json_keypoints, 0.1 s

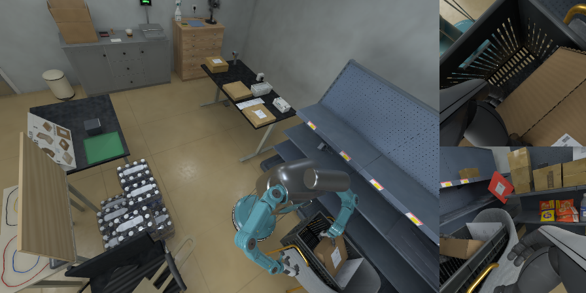R 442 -141 819, -31 75 -59, 93 38 0, 45, tips 15 17 125, 21 77 126, 4 77 125. L 430 251 738, 72 24 -66, 62 21 76, 61, tips 15 -12 125, 21 -87 125, 4 -88 125. Base. Camera 338 -827 2104, -54 31 -78, 31 94 16
{"right": {"points": [479.3, -230.6, 889.3, 412.3, -153.1, 818.9, 472.3, -128.6, 818.6], "thumb": [14.8, 17.1, 124.7], "index": [21.1, 76.9, 125.5], "middle": [4.1, 77.0, 125.0]}, "left": {"points": [344.4, 221.8, 816.3, 455.4, 259.1, 768.2, 405.1, 242.4, 707.2], "thumb": [15.4, -11.5, 124.6], "index": [20.7, -87.0, 125.4], "middle": [3.7, -87.6, 125.3]}, "base": [0.0, 0.0, 0.000]}

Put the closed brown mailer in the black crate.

{"right": {"points": [479.2, -230.8, 889.1, 412.4, -153.2, 818.7, 472.1, -128.8, 818.5], "thumb": [14.9, 17.1, 124.7], "index": [21.6, 76.8, 125.0], "middle": [4.1, 77.1, 125.0]}, "left": {"points": [346.7, 222.8, 765.1, 453.4, 257.4, 711.4, 412.6, 244.3, 661.8], "thumb": [17.4, -43.2, 117.9], "index": [20.3, -63.5, 122.9], "middle": [4.6, -76.4, 123.4]}}
